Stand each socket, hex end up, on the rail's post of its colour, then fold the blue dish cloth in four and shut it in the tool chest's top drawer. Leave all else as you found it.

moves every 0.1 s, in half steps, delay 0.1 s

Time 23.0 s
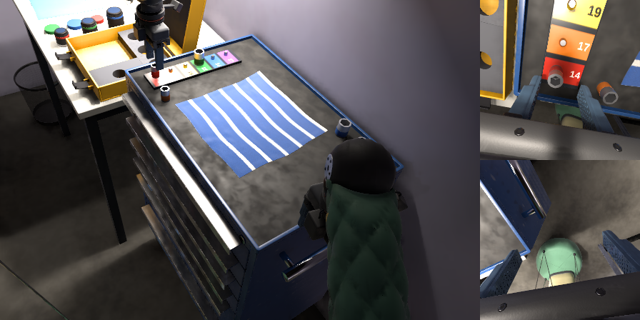C549 R547645332500600500534500406110e527617210 L457659481500600500554500416050e333606506

L537504408
L531510424
L517506452
L505500477
hold
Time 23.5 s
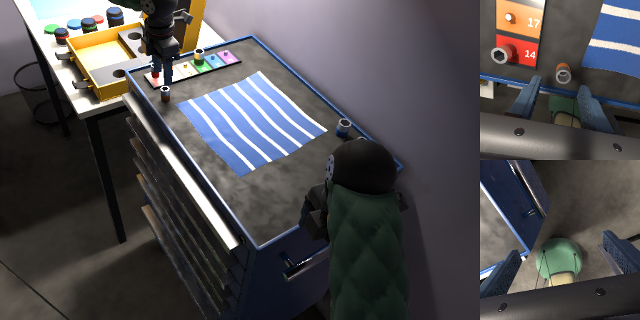C549 R547645332500600500534500406110e527617210 L464659463500600500554501416050e346603508

hold
hold
hold
hold
L500498498
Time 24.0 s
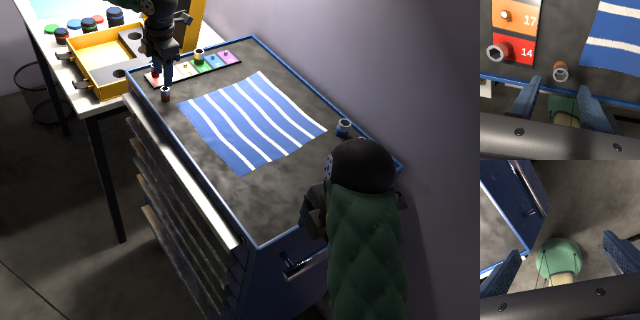C549 R547645332500600500534500406110e527617210 L464659462500600500554500416050e347603508

L500498498
hold
hold
L500514498
L500532498
L500546498
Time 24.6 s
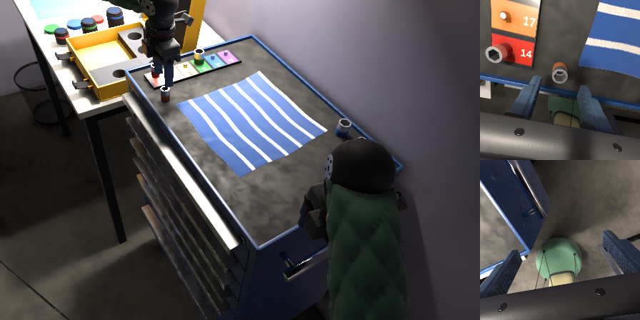C549 R547645332500600500534500406110e527617210 L465660462500600500554500416050e347603508

L500546500
L498542500
L498534498
L499518496
L499506496
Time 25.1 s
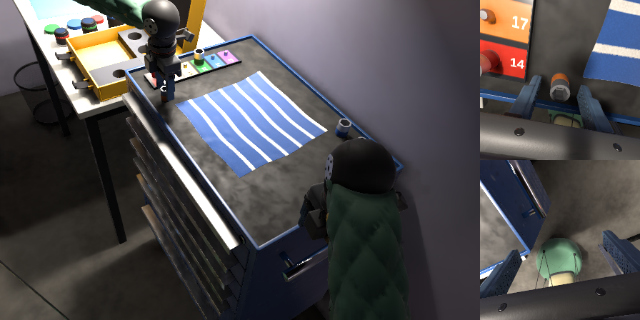C549 R547645332500600500534500406110e527617210 L465671463500600500554500416050e347606508

hold
L498496498500500500464
hold
hold
hold
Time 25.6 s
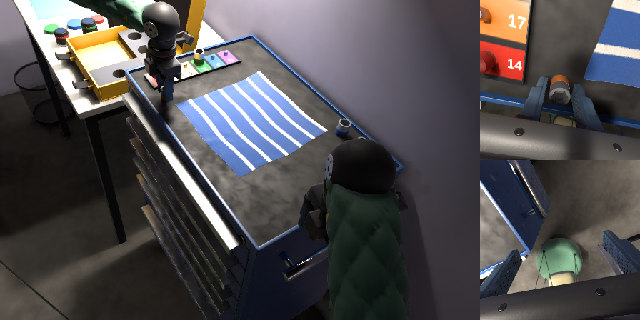C549 R547645332500600500534500406110e527617210 L465673462500600500554500416025e348606508

hold
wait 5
L496474497
L498448500
L499424510e502480500
L498418526
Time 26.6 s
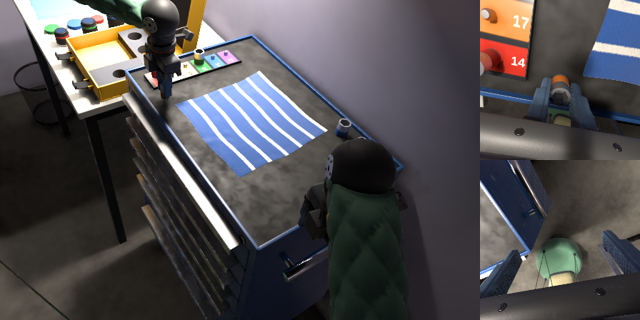C549 R547645332500600500534500406110e527617210 L465668463500600500554500416024e347605508

L500434557
L499464579
L501486595
L499496593
L499498577
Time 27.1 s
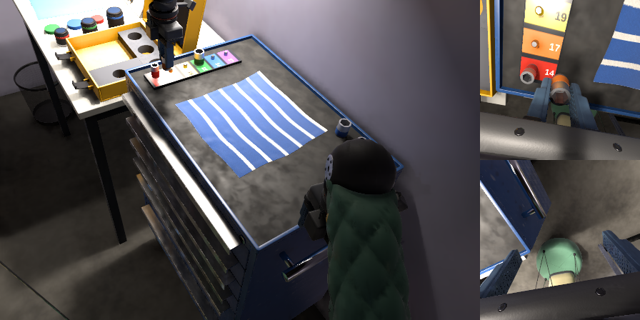C549 R547645332500600500534500406110e527617210 L465656478500600499554500416024e342604508

L499496552
L498496526
hold
hold
hold
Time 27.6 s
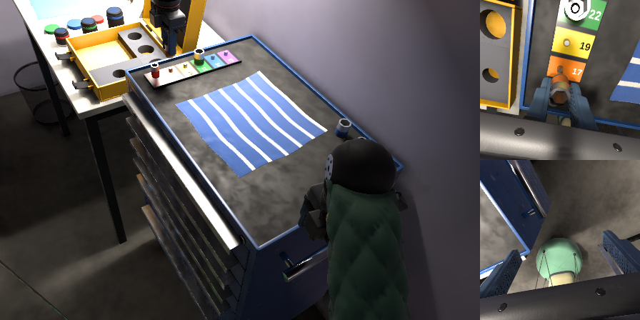C549 R547645332500600500534500406110e527617210 L465656491500600500554500416024e340604508

L498520498
L500542498
L498550498
L498544498
L499536496e512500502
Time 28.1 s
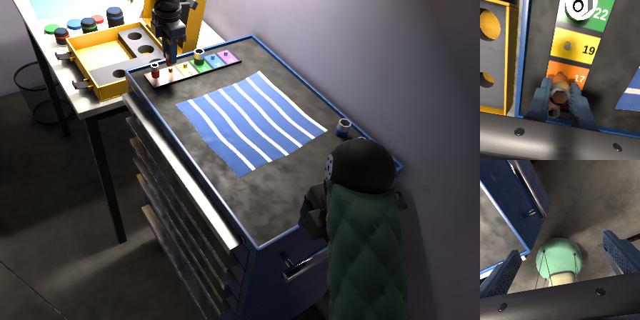C549 R547645332500600500534500406110e527617210 L465664491499600500554500416024e340606508

L499528496e516498502
L499512496
hold
L498498498
hold
L498498498500500500518
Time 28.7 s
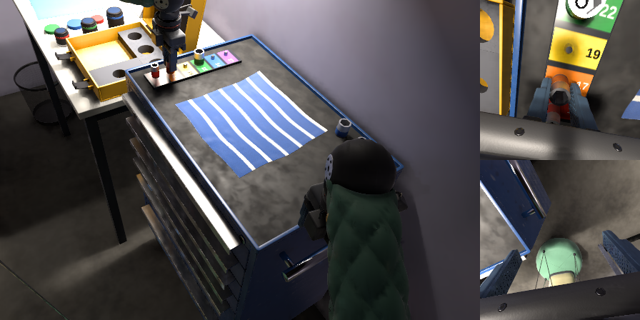C549 R547645332500600500534500406110e527617210 L465670491500600500554500416024e340606508

hold
hold
hold
L498490498
L498468498
L503442494500500500520
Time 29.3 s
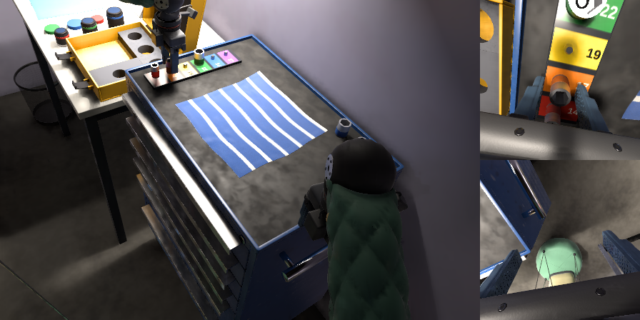C549 R547645332500600500534500406110e527617210 L465670491500600500554500416042e340606508

L521426481
L543426464
L570452447e592474509
L586482435e608476507
L591498430e619478502
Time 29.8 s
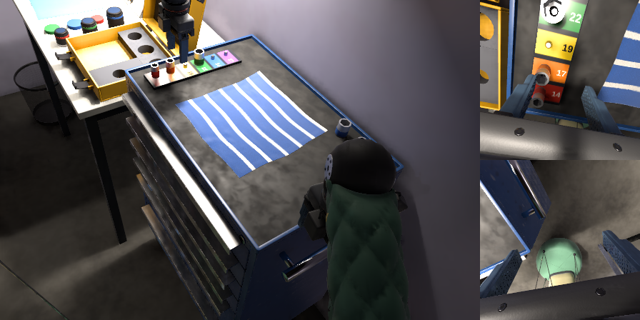C549 R547645332500600500534500406110e527617210 L474655485500600500554500416062e349602508

L593500428
L591498430
L589498430500500498500
L588498432
L591500430e622486477
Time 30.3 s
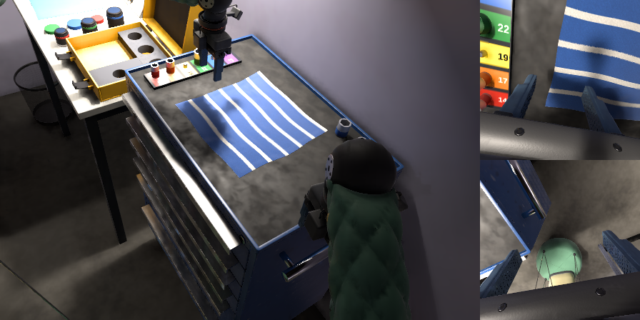C549 R547645332500600500534500406110e527617210 L497656467499600500555500416062e377598507

L593500430
L593498430
L591500430
L591500430
L591500428e618500452
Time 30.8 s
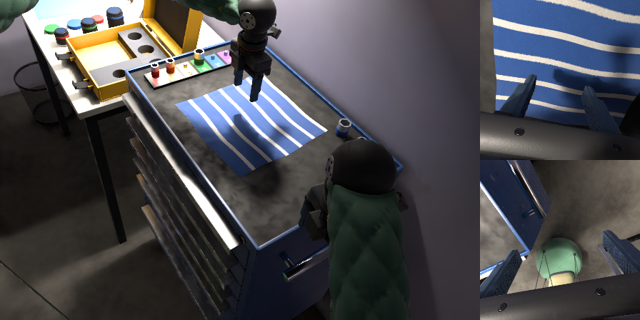C549 R547645332500600500534500406110e527617210 L521657450500600500554500416062e404595500

L591500430e617496446
L591498430
L591500430
L591500430
L592500432
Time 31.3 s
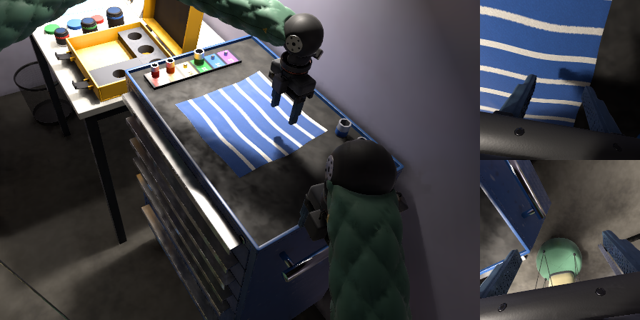C549 R547645331500600500534500406110e527617210 L545657432499600500554500416062e431594488

L590500432
L591500430e603508415
L590500432e602508409
L588498436
L572498445
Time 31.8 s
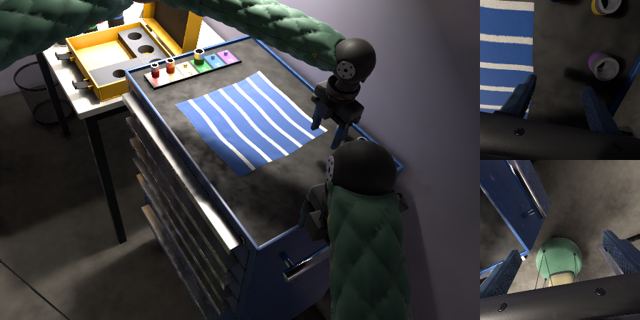C549 R547645331500600500534500406110e527617210 L568658414499600500554500416062e454594469

L554498461
L527496480
L507496495
hold
hold
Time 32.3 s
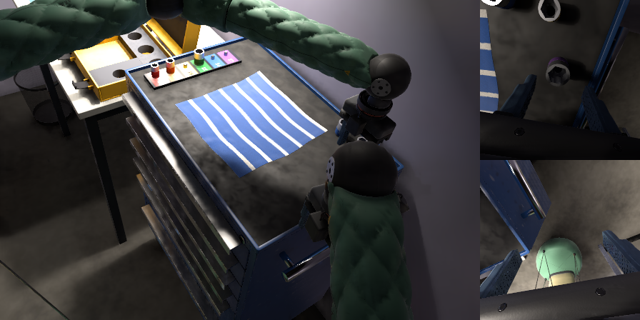C549 R547645331500600500534500406110e527617210 L580659405500600500554500416062e464595458

hold
hold
L497500504
hold
L495498505
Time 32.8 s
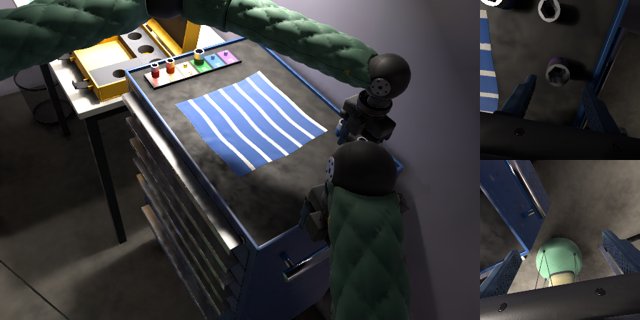C549 R547645331500600500534500406110e527617210 L581659405500600500554500416062e464595458

hold
hold
hold
L498514502
L499532504
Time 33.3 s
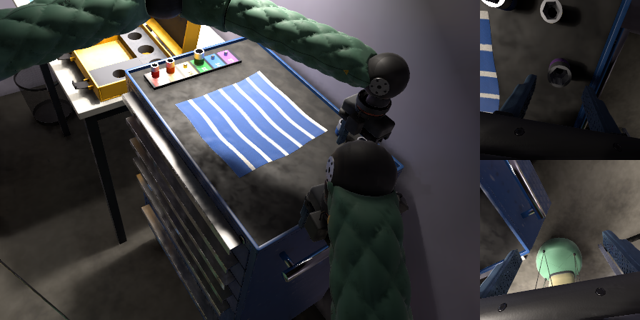C549 R547645331500600500534500406110e527617210 L580659406500600500554500416062e464595458

L499546504
L497548504
L496544501
L496534501
L498518500
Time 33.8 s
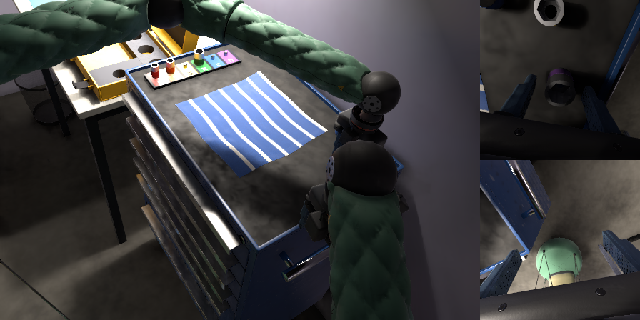C549 R547645331500600500534500406110e527617210 L581671406500600500554500416062e464601458

hold
hold
L496496501500500500464
hold
hold
hold
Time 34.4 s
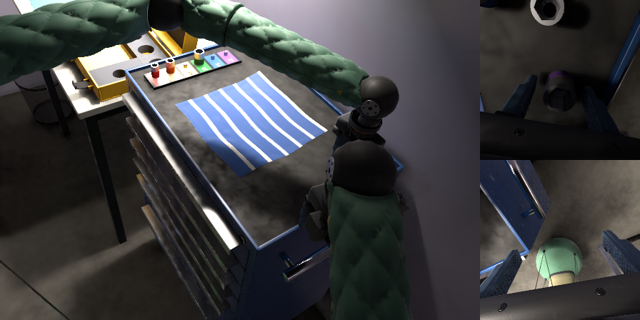C549 R547645331500600500534500406110e527617210 L581672406500600500554500416050e465602458

hold
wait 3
L498468502
L495438505
L483412520
L466412542e479464519
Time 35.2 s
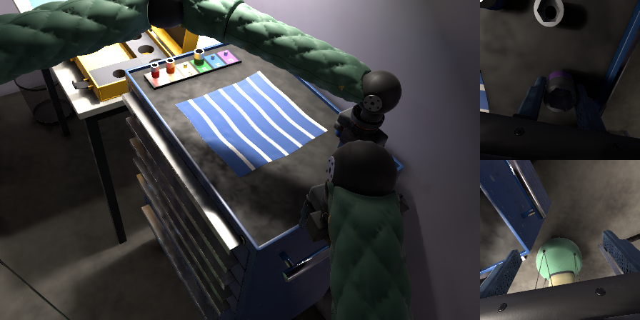C549 R548645331500600500534500406110e527617210 L581667407500600500554500416038e464600459

L450434572
L437470588
L430494599
L432498599
L432498597
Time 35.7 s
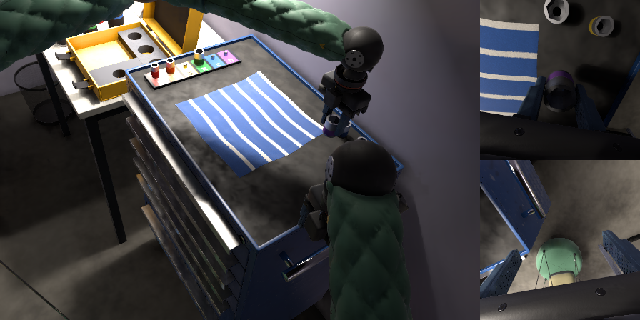C549 R547645331500600500534500406110e527617210 L568655424500600500554500416038e450594473

L430496597e437506550
L430496595e435502545
L430494597
L430496597
L432498596
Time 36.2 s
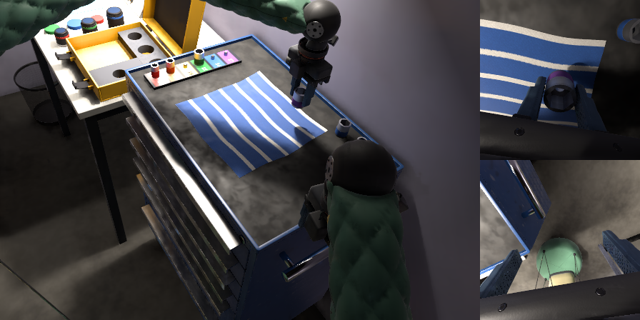C549 R547645331500600500534500406110e527617210 L552655449500600500554500416038e430594488

L432498597
L432496596
L432496594e442510526
L432496594e444504523
L432494594
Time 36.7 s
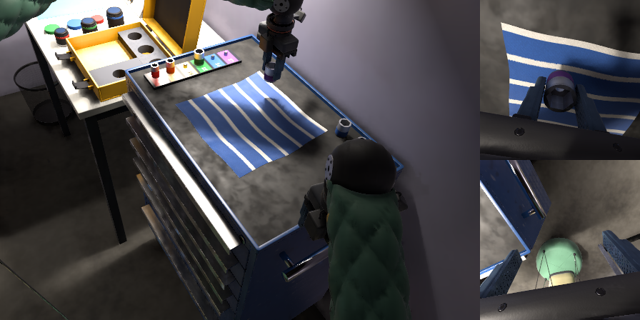C549 R547645332500600500534500406110e527617210 L535656475500600500554500416038e409596499

L430496595
L430496595
L432496594
L432496596e452508511
L433496592e454506510
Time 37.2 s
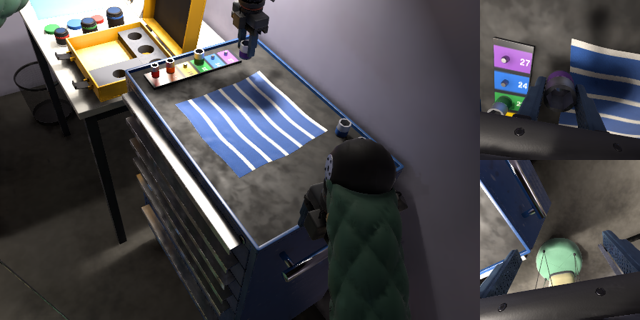C549 R547645332500600500534500406110e527617210 L518656500500600500554500416038e390598505

L443494575e471504506
L460496553
L478496527
L493492507
hold
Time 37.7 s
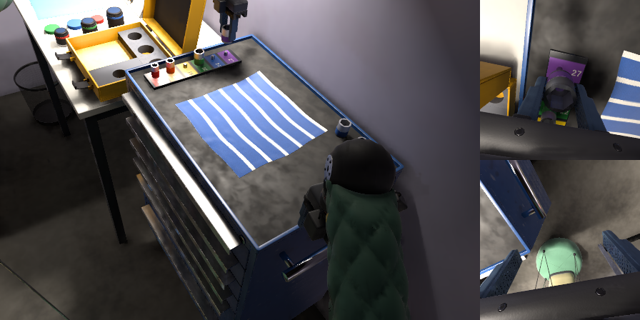C549 R547645332500600500534500406110e527617210 L506656518500600500554500416038e379599507

hold
hold
L498494498
L499494496
L499492494
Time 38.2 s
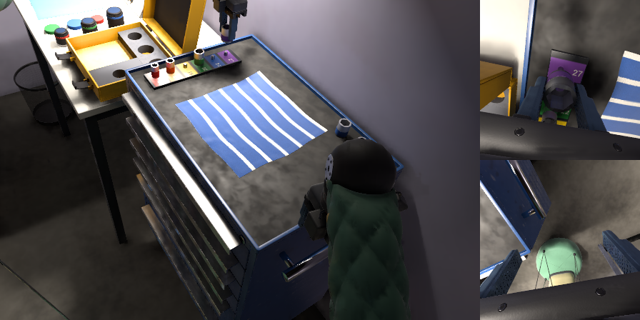C549 R547645332500600500534500406110e527617210 L506656518500600500554500416038e378599507

hold
hold
hold
L498518498
L498542498
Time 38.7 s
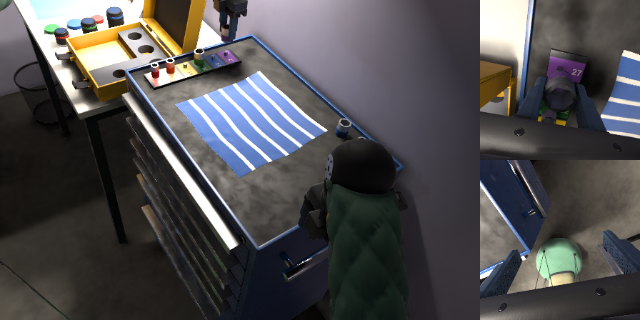C549 R547645332500600500534500406110e527617210 L506656517500600500554500416038e378599507

L496552497
L498546498
L499534496
L499526496
L498510498
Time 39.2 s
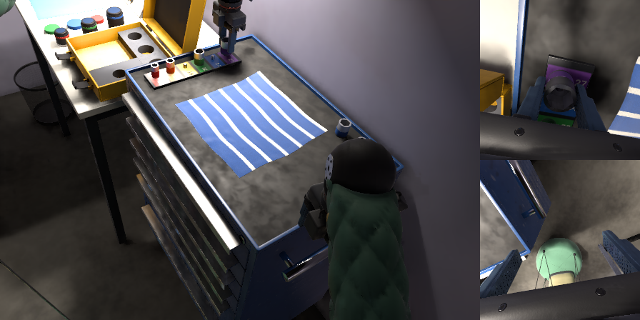C549 R547645332500600500534500406110e527617210 L506668517500600500554500416038e379603507

L498500498
hold
hold
L498498498500500500516
hold
hold
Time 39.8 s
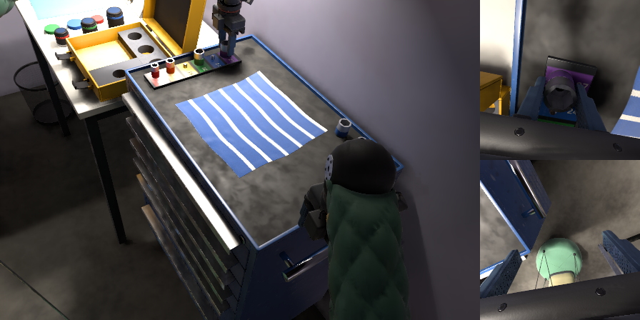C549 R547645332500600500534500406110e527617210 L506670517500600500554500416038e379603507

hold
hold
L499496496
L499480496
L498452498e519484497
L510428487500500500505
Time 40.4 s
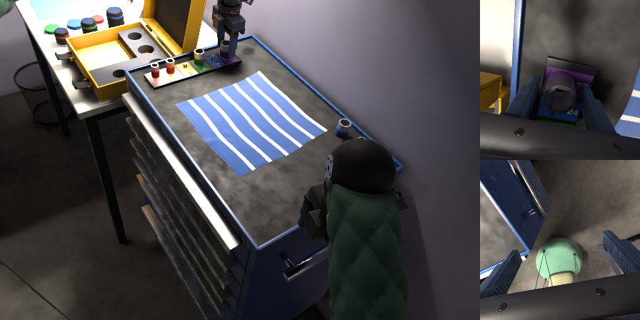C549 R547645332500600500534500406110e527617210 L506669517500600500554500416054e379603507

L529420466
L552440443
L573468427
L584494417e604492476
L585504415e605494472
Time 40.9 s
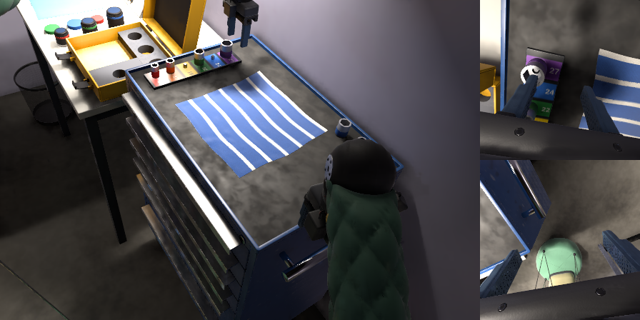C549 R547645331500600500534500406110e527617210 L516655507500600500554500416059e388598505

L583500415e601498470
L583498413e608504465
L583498413e605500460
L583502415
L585500413
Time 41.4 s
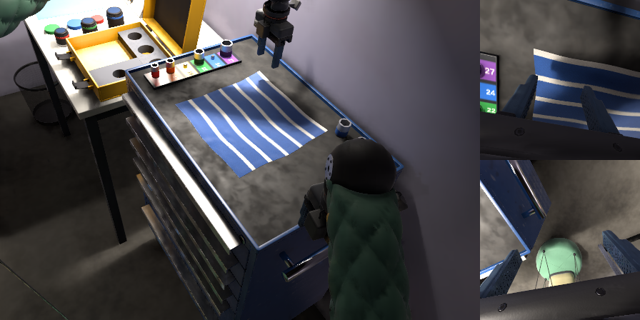C549 R547645332500600500534500406110e527617210 L537656486500600500554500416059e410596498

L583500413
L583500415
L583500415
L583502415e605504430
L582500417
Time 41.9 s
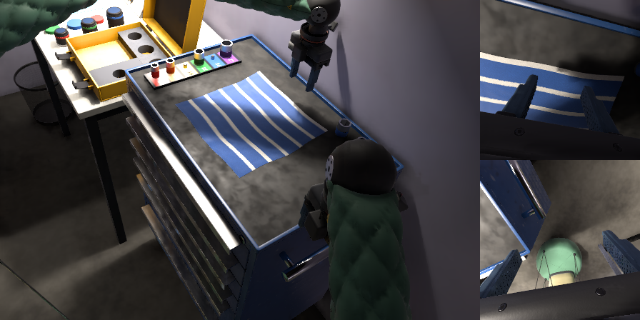C549 R547645332500600500534500406110e527617210 L559657464499600500554500416059e433596486

L582498417
L583502415
L573500425
L557500441
L536498463
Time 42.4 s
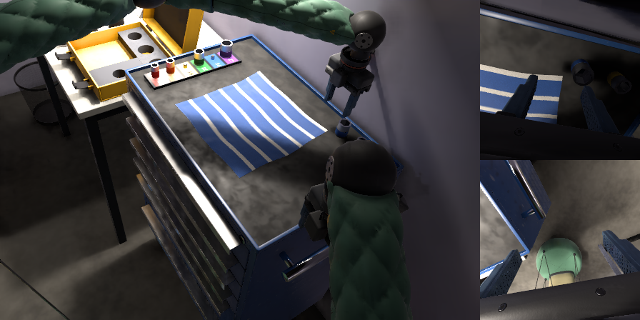C549 R547645331500600500534500406110e527617210 L580658443499600500554500416059e455597469

L514498484
hold
hold
hold
hold
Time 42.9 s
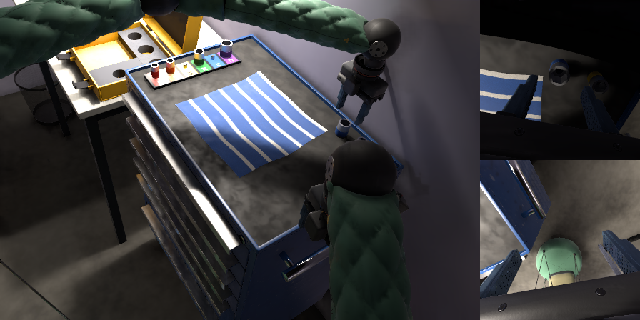C549 R547645331500600500534500406110e527617210 L585659438500600500554500416059e460597464

hold
L498498502
hold
L496498501
hold
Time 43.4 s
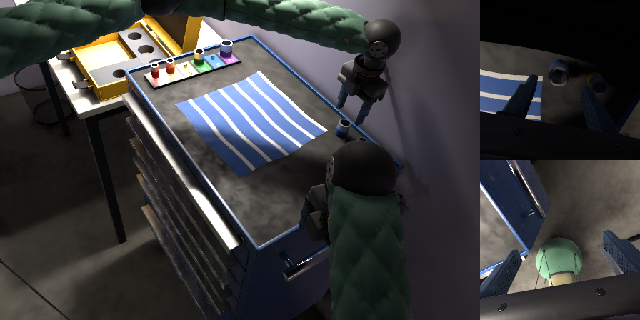C549 R547645331500600500534500406110e527617210 L585659438500600500554500416059e460597464

hold
L497514504
L497532506
L497548504
L497548504
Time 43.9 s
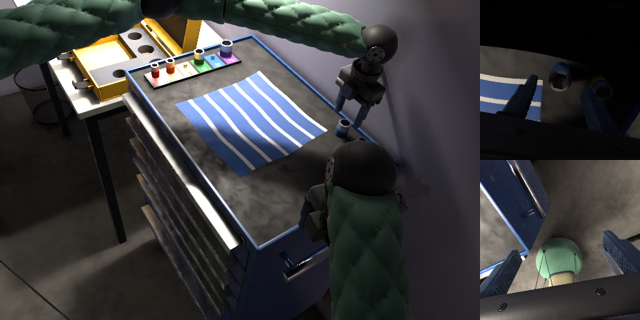C549 R547645331500600500534500406110e527617210 L585664439500600500554500416059e460599464

L496542501
L496532501
L496516499
hold
hold
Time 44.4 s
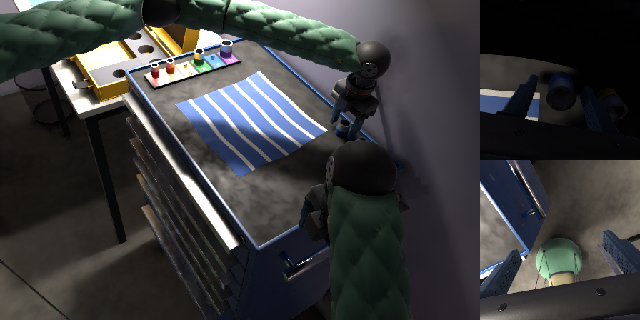C549 R547645331500600500534500406110e527617210 L585673439500600500554500416059e460604464

L498498500500500500464
hold
hold
hold
hold
hold
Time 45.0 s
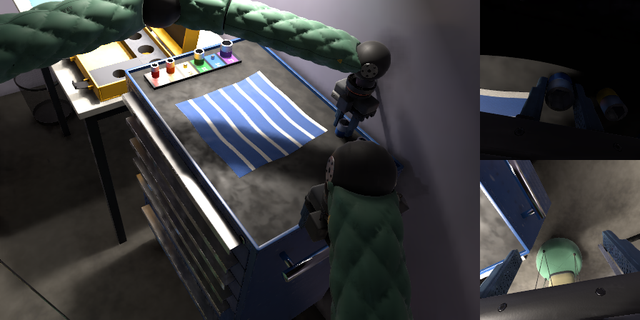C549 R547645331500600500534500406110e527617210 L585673439500600500554500416034e460604464

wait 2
L496470501
L494442503
L482416514
L464412525e484466512
L439434546e461476535
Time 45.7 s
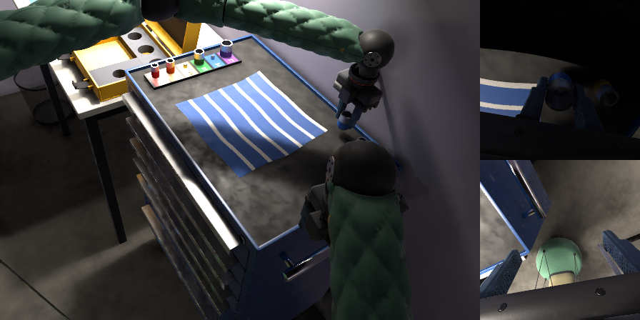C549 R548645331500600500534500406110e527617210 L584664440500600500554500416034e458600465

L419464561e444490551
L409492572e433504557
L409496574
L409498572
L410498568
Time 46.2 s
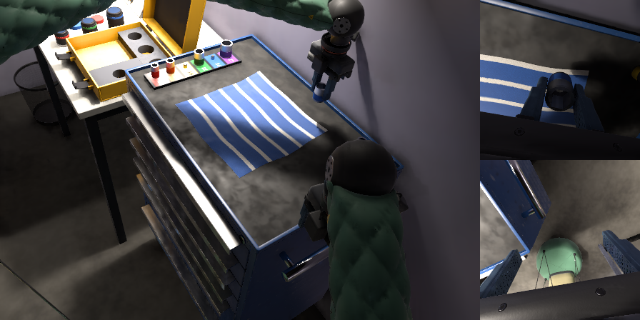C549 R547645331500600500534500406110e527617210 L566655455500600500554500416034e440594481

L408498568
L410496566
L410496568
L407496570e429508534
L410498566e427504530
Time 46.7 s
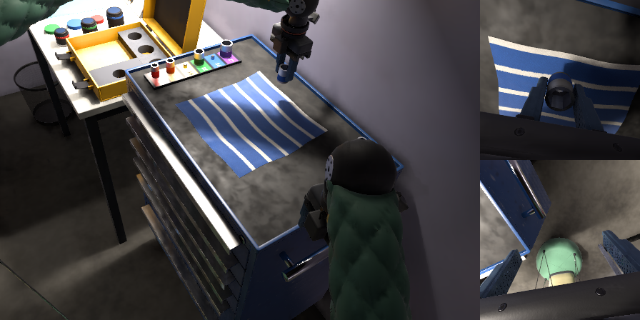C549 R547645332500600500534500406110e527617210 L543655473500600500554500416034e417596495

L410496568
L410498568
L410498566
L410498564
L410496566
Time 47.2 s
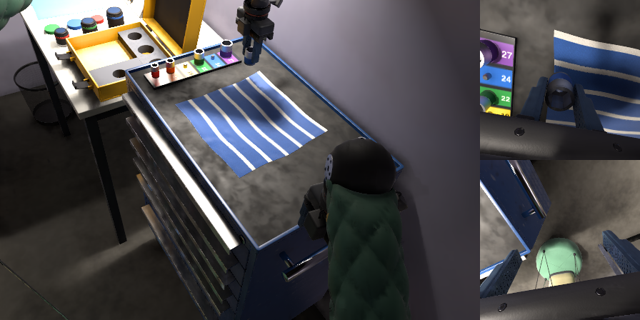C549 R547645332500600500534500406110e527617210 L520656491500600500554500416034e393597504

L412496566e430506512
L414496563e436502509
L428494551
L446494537
L473496518
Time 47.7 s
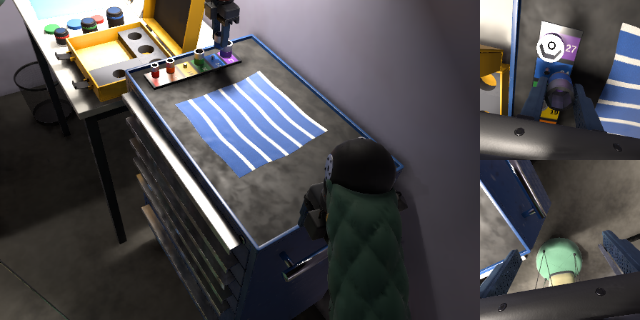C549 R547645332500600500534500406110e527617210 L499656508500600500554500416034e371599508

L491496505
hold
hold
hold
L496494497
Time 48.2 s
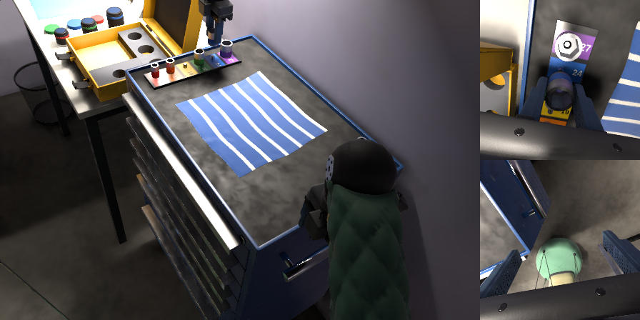C549 R547645332500600500534500406110e527617210 L496656511500600500554500416034e368599508

L497494495
L497492494
hold
hold
hold
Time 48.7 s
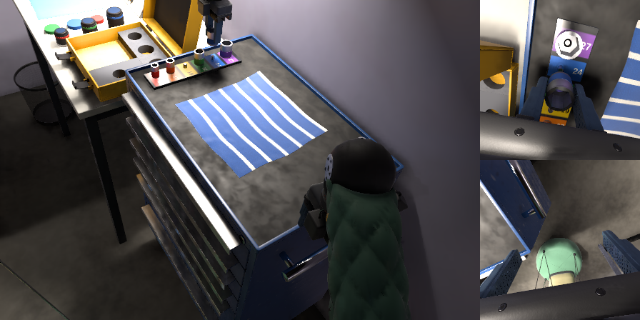C549 R547645332500600500534500406110e527617210 L495656511500600500554500416034e368599508

L500518498
L500542498
L500552498
L500544498
L499536496
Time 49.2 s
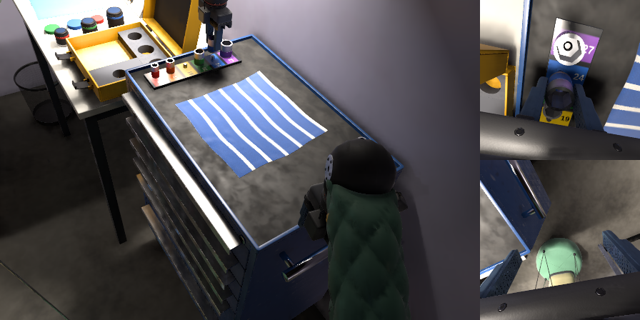C549 R547645332500600500534500406110e527617210 L496663511500600500554500416034e368602508

L499526496
L497514495
L498502498
L498496498
hold
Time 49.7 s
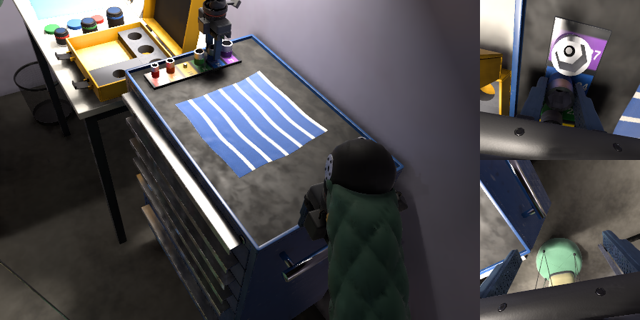C549 R547645332500600500534500406110e527617210 L496670511500600500554500416034e369604509

L498498498500500500517
hold
hold
hold
L498490498
L499466496
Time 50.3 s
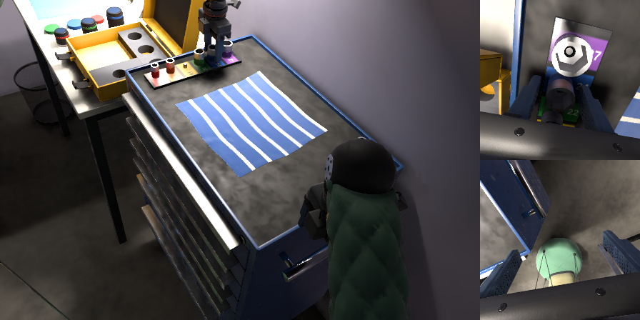C549 R547645332500600500534500406110e527617210 L496670511500600500554500416051e369604509

L503440494
L519424478e533478497
L540426461e555474494
L563452442e584478490
L579482428e599486486
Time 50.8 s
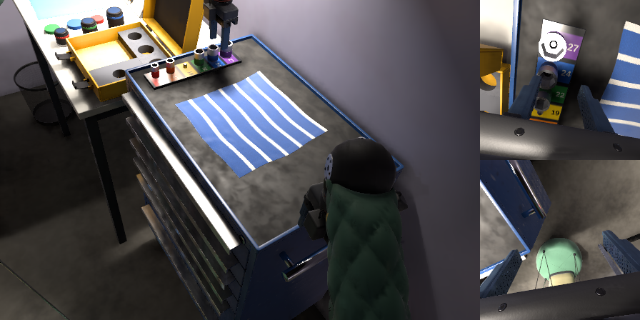C549 R547645332500600500534500406110e527617210 L501656506500600500554500416051e372599508

L588498421
L585500423
L582500423
L582496421
L584498421e610496465
